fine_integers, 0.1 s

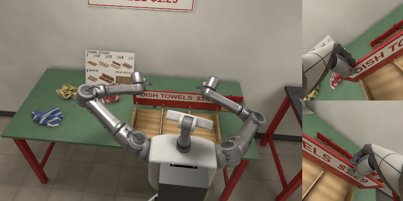R 648 -158 230, 1 0 -100, 100 0 1, 3, tips 17 39 135, 25 58 135, 7 59 136, -11 58 132. L 643 272 230, 0 0 -100, -100 0 0, 3, tips 17 -39 135, 25 -58 136, 6 -59 135, -11 -58 132. Base. Camera -608 98 1363, 71 6 -70, 10 -99 1
64763,-15796,23032,22119,22209,54,312,1662,3912,13460,2485,5833,13547,690,5854,13565,-1106,5836,13166,64348,27248,22957,-22174,22244,-95,313,1661,-3910,13467,2469,-5792,13572,618,-5894,13507,-1113,-5834,13170,0,0,0

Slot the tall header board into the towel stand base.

64204,-15280,22209,22193,22241,9,0,1764,5918,12754,2354,5145,13289,633,5194,13256,-1098,5246,12897,63846,27603,22110,-22193,22262,1,0,1661,-5813,12767,2230,-4499,13050,578,-5536,13351,-1152,-5455,12984,7,11,-1
